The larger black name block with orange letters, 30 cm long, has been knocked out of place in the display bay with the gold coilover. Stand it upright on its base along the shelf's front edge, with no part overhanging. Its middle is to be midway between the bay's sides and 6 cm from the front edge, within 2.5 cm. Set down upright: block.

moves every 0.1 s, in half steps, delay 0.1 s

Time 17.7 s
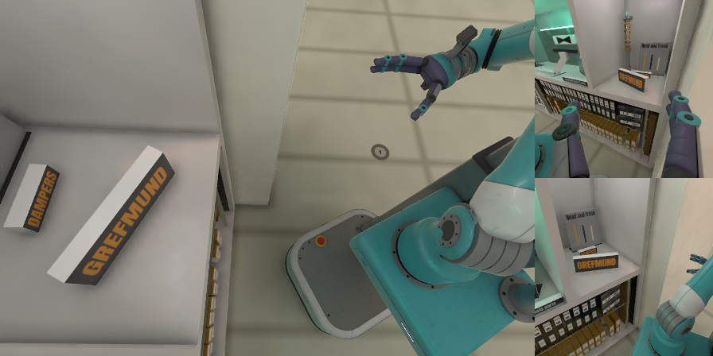C565 R564594342410507458457498590106t500437622i510562623m490562623e603547318

hold
R492502498502500499500
R479504493505498497500
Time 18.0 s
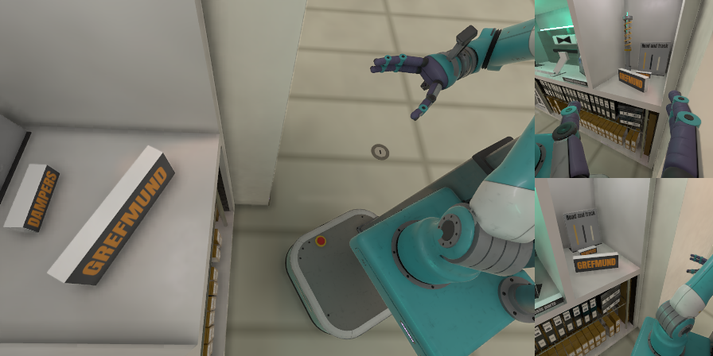C565 R564594342410507458457498590106t500437622i510562623m490562623e603547318

R460508487508496494500
R439512482513496489500
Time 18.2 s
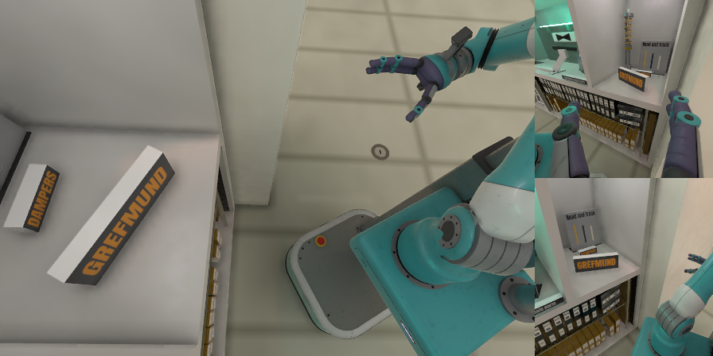C565 R561595341410510457456496590106t500437622i510562623m490562623e602547317

R419514477516496485500
R408516472518494484500
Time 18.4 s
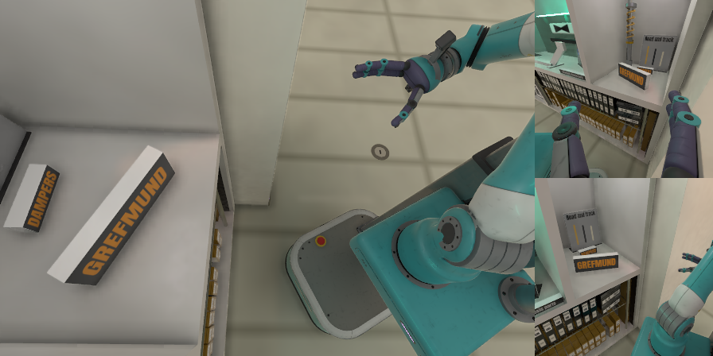C565 R553597339412516456454494589106t500437622i510562623m490562623e598545316

R404518470520492484500
R402520469520494484500
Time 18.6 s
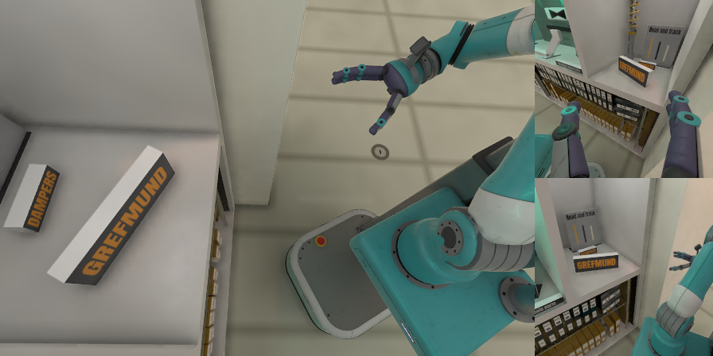C565 R543599336414525455451491587106t500437622i510562623m490562623e593543312

R402520469520494484500
R402518469520494484500
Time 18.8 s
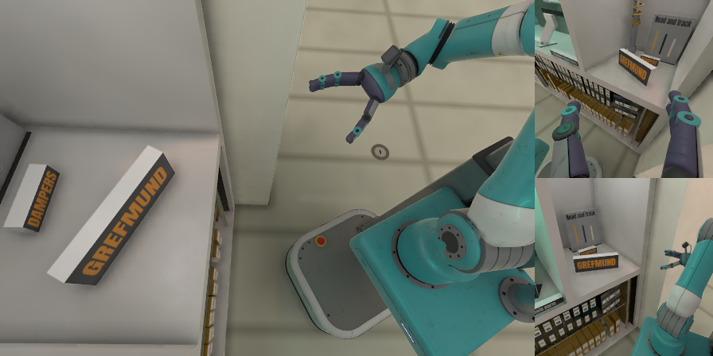C565 R532601333417533454448487585106t500437622i510562623m490562623e588541309

R402518469518494486500
R402518469518496486500
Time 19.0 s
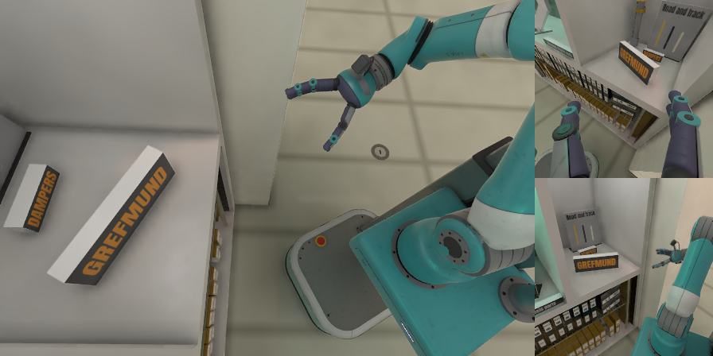C565 R521603329421541455445484582106t500437622i510562623m490562623e584540306

R401518467518496486500
R401518467517494488500
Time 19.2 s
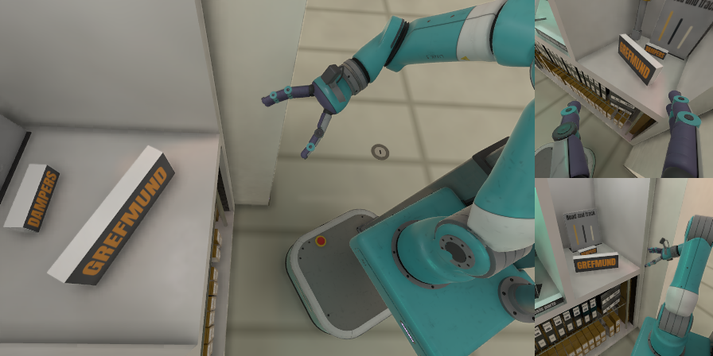C565 R511605326424548456443482580106t500437622i510562623m490562623e579540304

R401520467517494490500
R401520467517496490500
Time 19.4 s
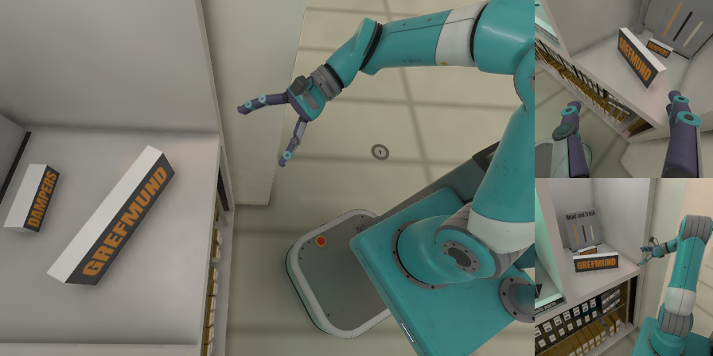C565 R500608322428554457439480577106t500437622i510562623m490562623e575540302

R401520465517496490500
R401520465516494491500
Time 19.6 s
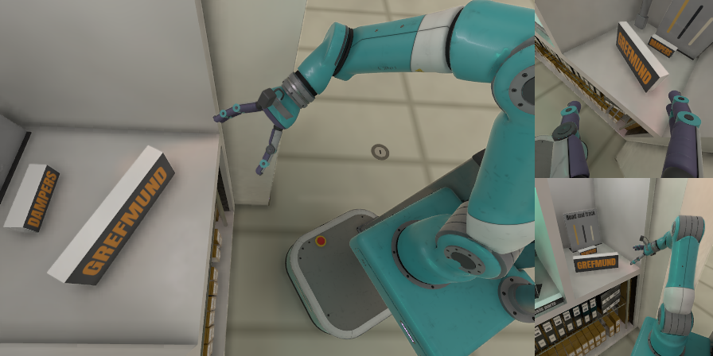C565 R489610319431560459437478575106t500437622i510562623m490562623e569542302

R401520465514494493500
R402520463514496493500
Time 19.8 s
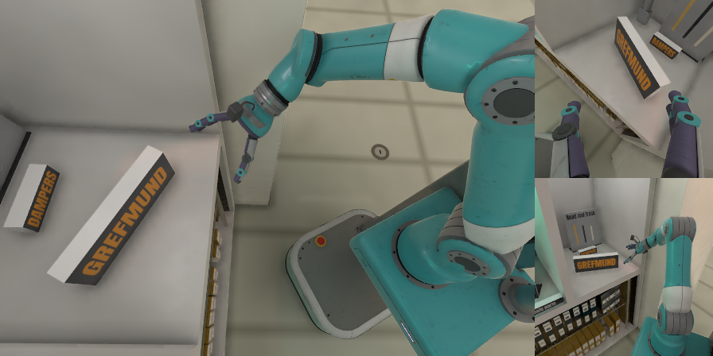C565 R478612315434564461435476572106t500437622i510562623m490562623e563544301

R404520463514496495500
R402520461511496496500
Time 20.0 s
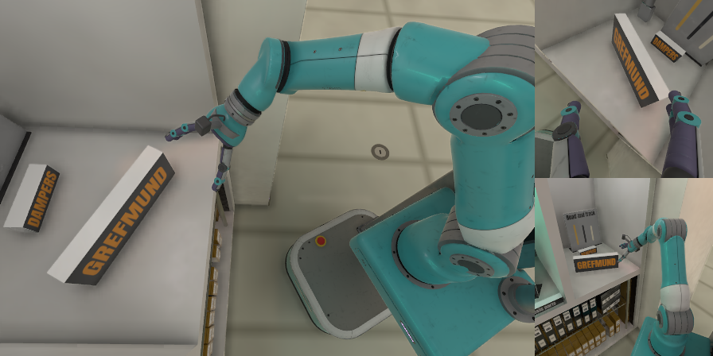C565 R468615311437568463433475569106t500437622i510562623m490562623e556548300

R402520461509496498500
R402520461508496500500
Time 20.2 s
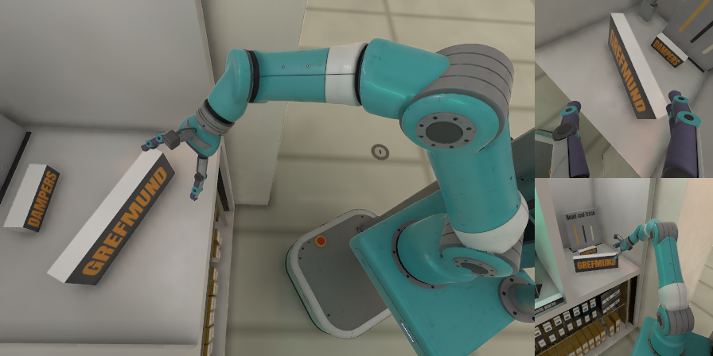C565 R457617307438571465431473567106t500437622i510562623m490562623e549552299

R407520460508498502500
R411520461505498503500
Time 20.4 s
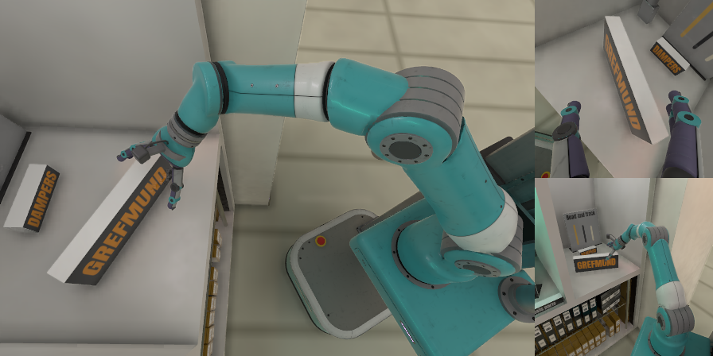C565 R447619303439572466430472565106t500437622i510562623m490562623e541558298

R422518465503498505500
R435516470501498506500
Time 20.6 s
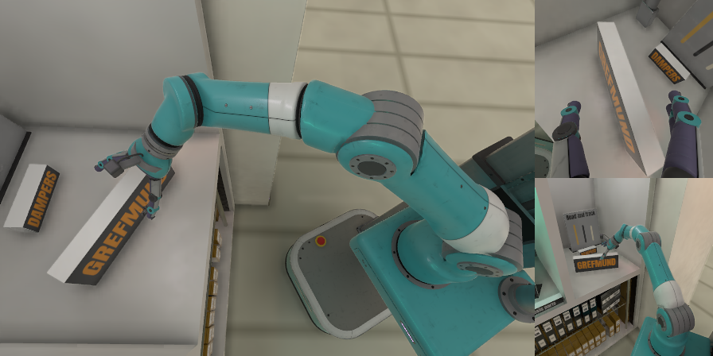C565 R437621298439572467430470564106t500437622i510562623m490562623e535566296

R452510478
R469508484499500504500
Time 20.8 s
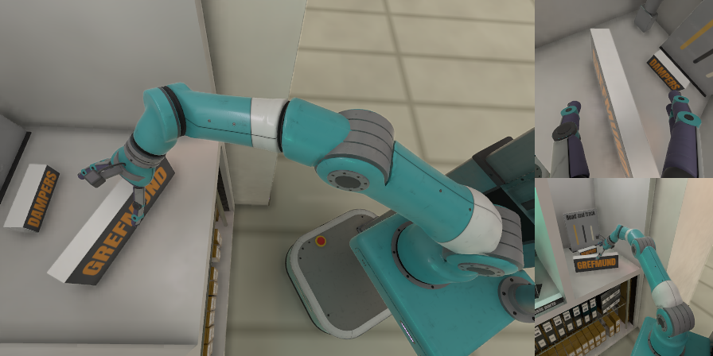C565 R431622295438571466430469564106t500437622i510562623m490562623e530573295

R483504492499500504500
hold
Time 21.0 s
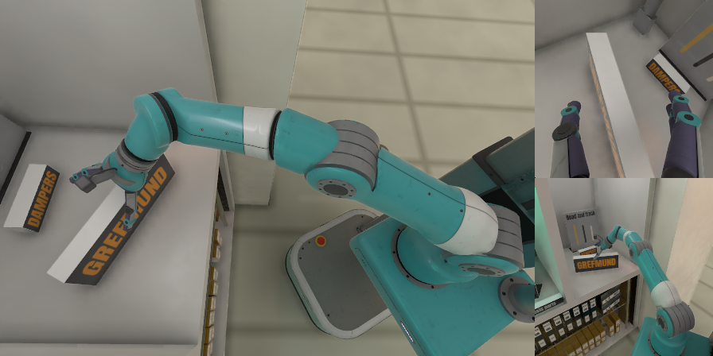C565 R428623294437570466430468564106t500437622i510562623m490562623e527578295

hold
R500502500t500501500i500499500m500499500
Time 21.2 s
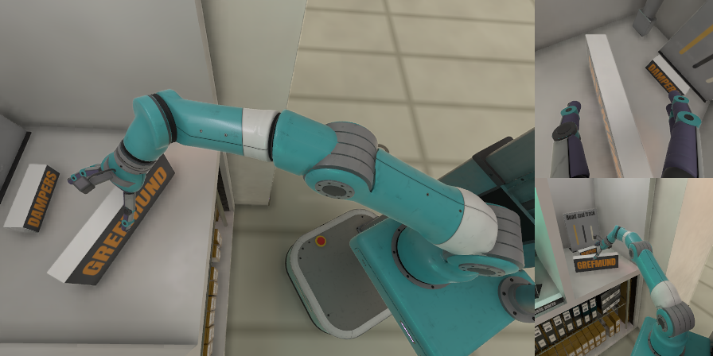C565 R428623294437570466430468564106t500437622i510562623m490562623e527579295

R498512500t500509500i500491500m500491500
R498522500t500512500i500488500m500488500
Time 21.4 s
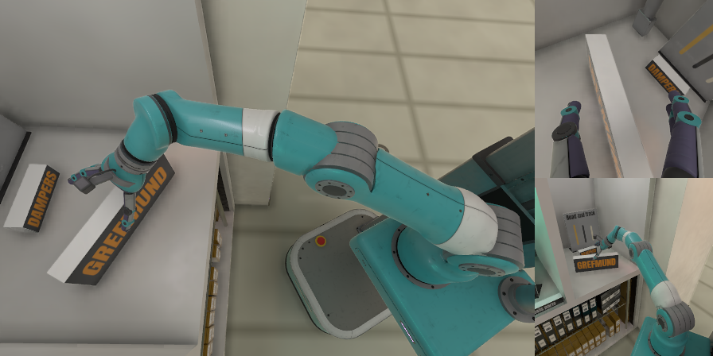C565 R428624294437569466430468564106t500437622i510562623m490562623e527579295

R498538500t500511500i500489500m500489500
R498550500t500509499i500490499m500490499
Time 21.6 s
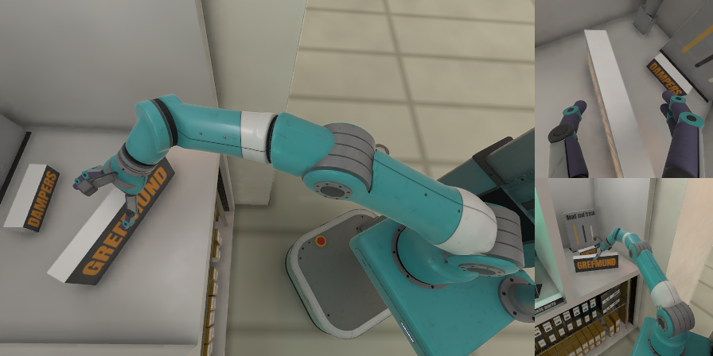C565 R428627293437569466430468564092t500446623i510553624m490553624e526580295

R498548500t500507500i500489500m500489500
R500540500t500506500i500489500m500489500
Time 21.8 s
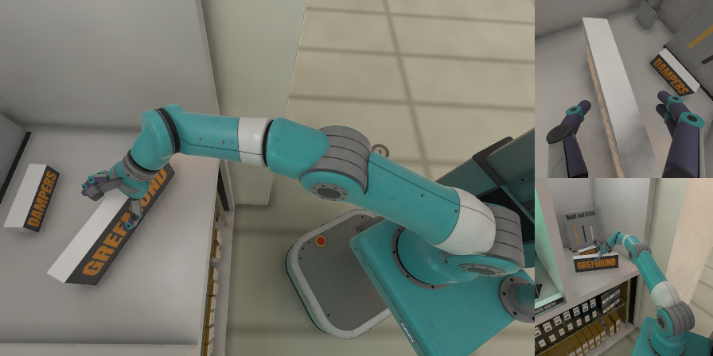C565 R427632293437570466430468564082t500451622i510547623m490547623e526581295

R500528500t500506500i500488500m500488500
R500518500t500506500i500489500m500489500
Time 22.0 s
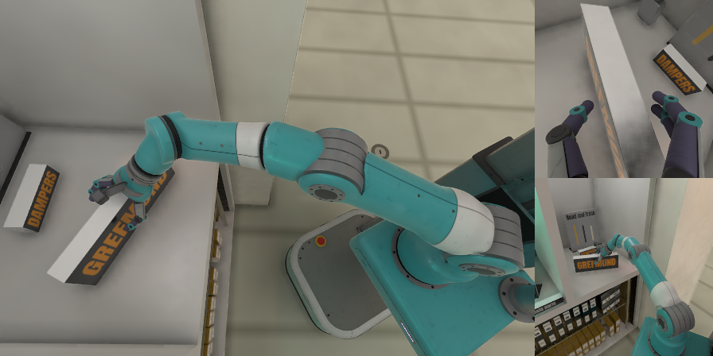C565 R427636293437570466430468564072t500454623i510541623m490541623e525583295

Rt500507500i500489500m500489500
Rt500508500i500488500m500488500
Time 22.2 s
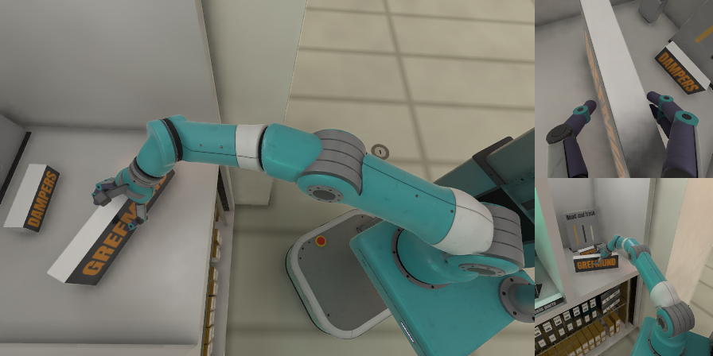C565 R427638293437569466430468564062t500458623i510534623m490534623e525584295

Rt500509500i500488500m500488500
Rt500509500i500488500m500488500
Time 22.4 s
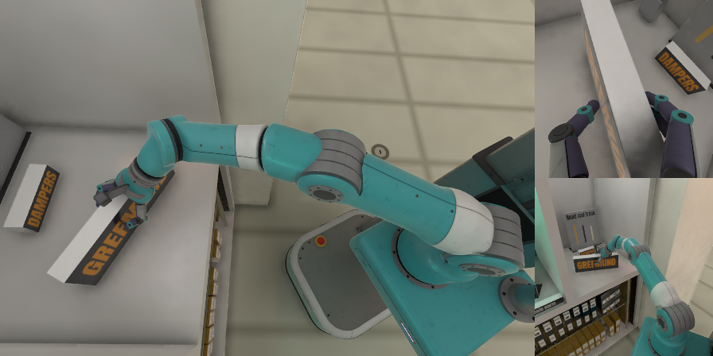C565 R427638293437569466430468564051t500462623i510528624m490528624e525584295

Rt500510500i500494500m500499500
Rt500503499i500499499m500499499
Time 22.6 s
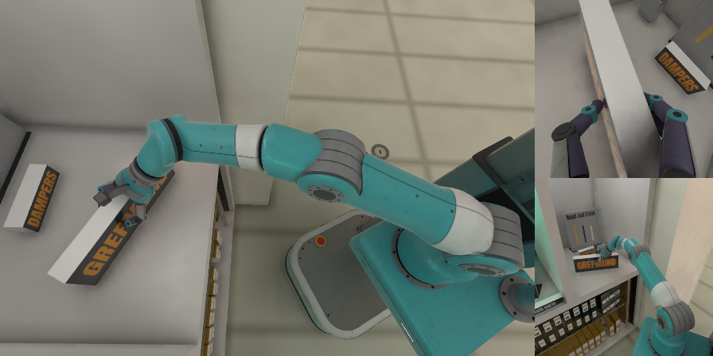C565 R427638293437569466430468564042t500467623i510522624m490523624e525584295

Rt500509498i500492497m500492497
Rt500518495i500484494m500483494
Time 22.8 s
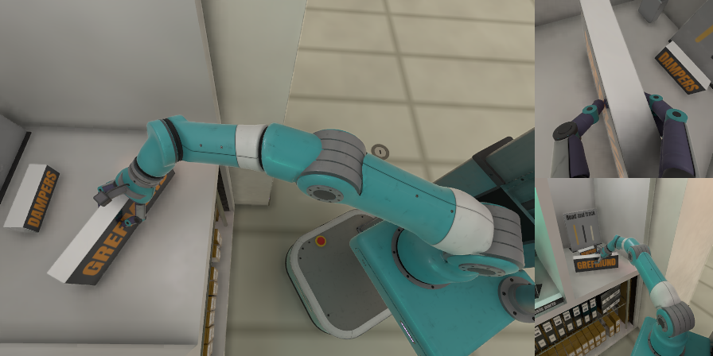C565 R427638293437570466430468564042t500468623i510523624m490524623e525584295

Rt500525493i500479493m500479493
Rt500525493
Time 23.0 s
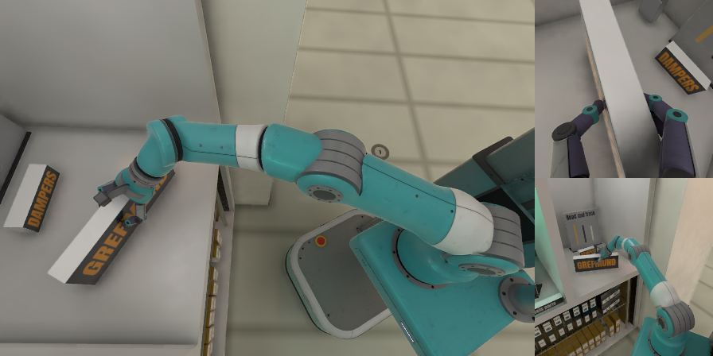C565 R427638293437570466430468564039t500469622i510521623m490522622e525584295

Rt500526492m500480494
hold
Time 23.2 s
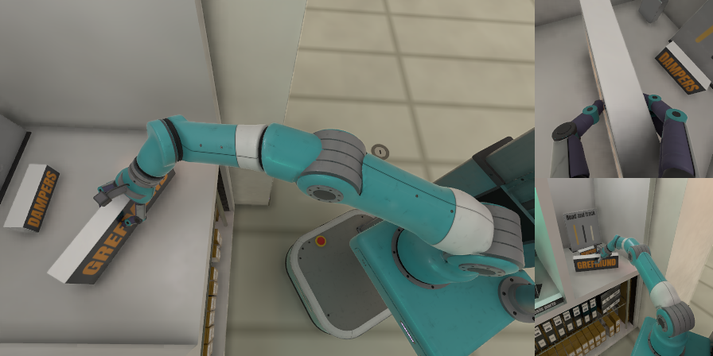C565 R427638293437570466430468564038t500469622i510520622m490521623e525584295

hold
R504492499500498502500
R510482500500496500500
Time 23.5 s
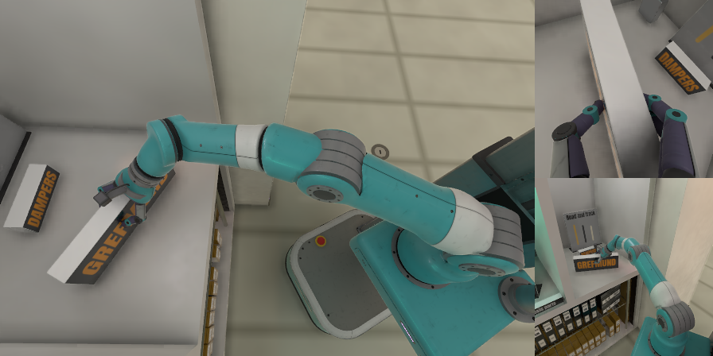C565 R427638293437569466430468563037t500469622i510520623m490521623e525584295

R524468502500490498500
R543464500499482496500
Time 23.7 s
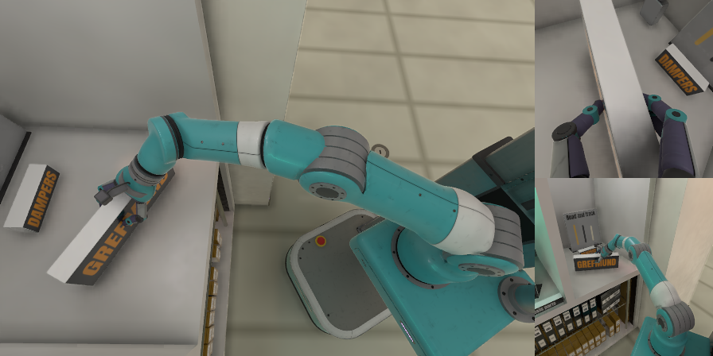C565 R429635293438570464428468562037t500469622i510520622m490521623e526582295

R559468501497474495500
R569480502497468493500
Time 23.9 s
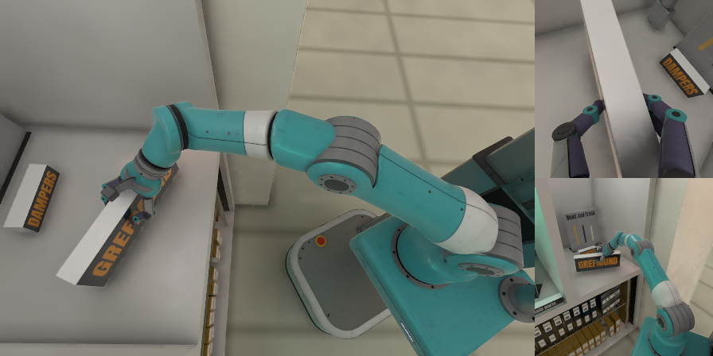C565 R434632293442570459423469556037t500469622i510520623m490520623e528578296

R572492500498464491500
R568500497498464491500
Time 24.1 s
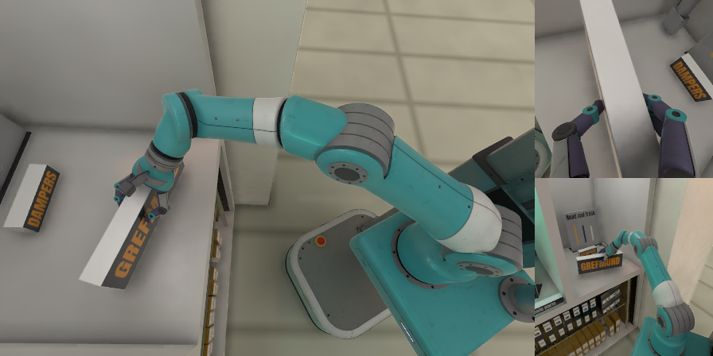C565 R442630293449571452416471546037t500469622i510520623m490520623e530574298

R560508500497470493500
R549514499499476496500
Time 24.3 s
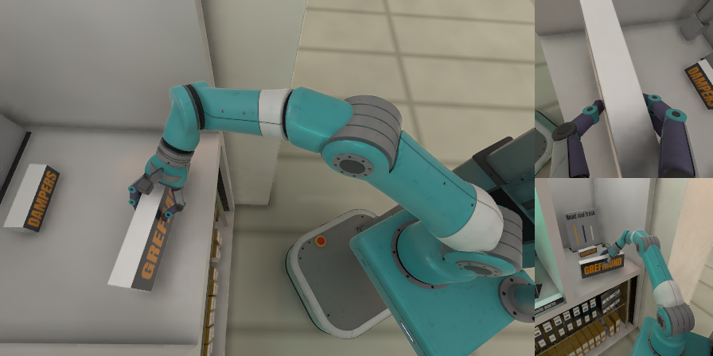C565 R450631293458572445410474536037t500469622i510520622m490520623e532572300

R533514499499484496500
R518512500499490498500
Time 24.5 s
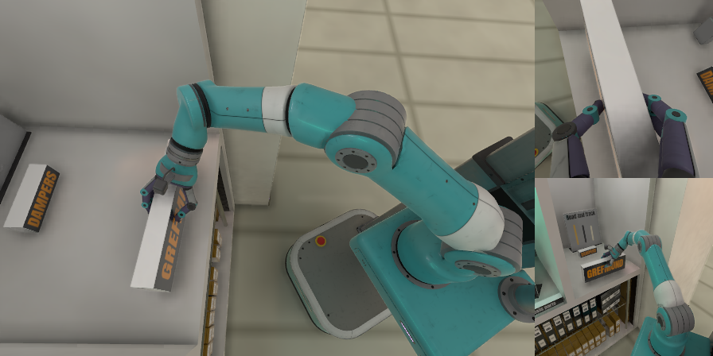C565 R454633293463573442407475529037t500469622i510520623m490520623e533571301

R510508500500494498500
hold
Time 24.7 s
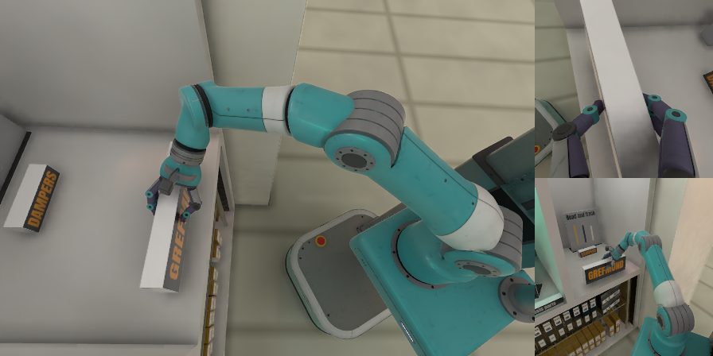C565 R456634293465573441406476526037t500469622i510520622m490520623e533571301

hold
hold
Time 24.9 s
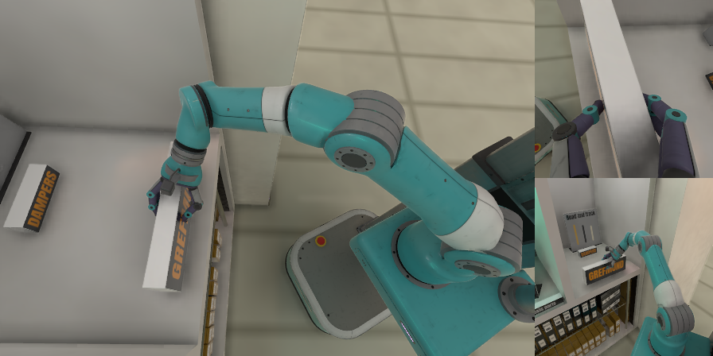C565 R456634293466573441406476525037t500469622i510520622m490520623e533571301

R500504502
R499508504500502500500
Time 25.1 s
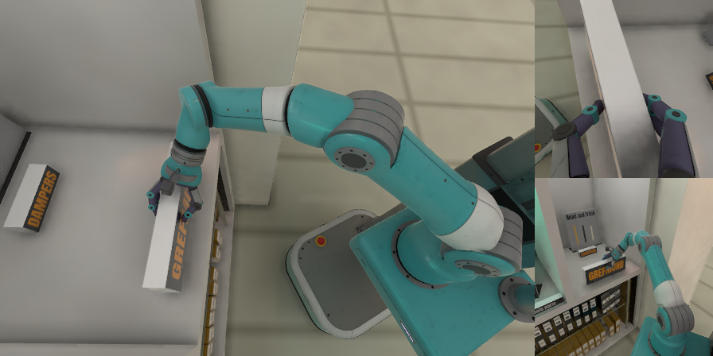C565 R456634293466573441406476525037t500469622i510520622m490520623e533572301

R501512504502502500500
R501514504
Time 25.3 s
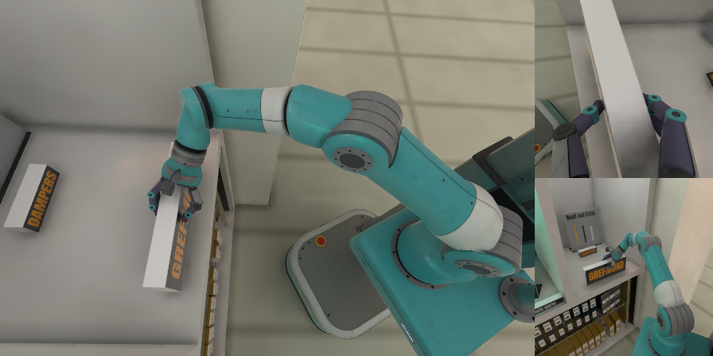C565 R456635293465573441406476526037t500469622i510520622m490520623e533572302

R501512502
R500506502
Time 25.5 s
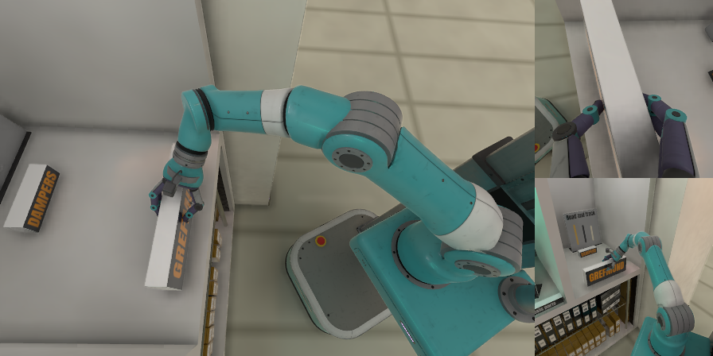C565 R456637293465573442406476526037t500469622i510520623m490520623e533572302

R500502500
hold
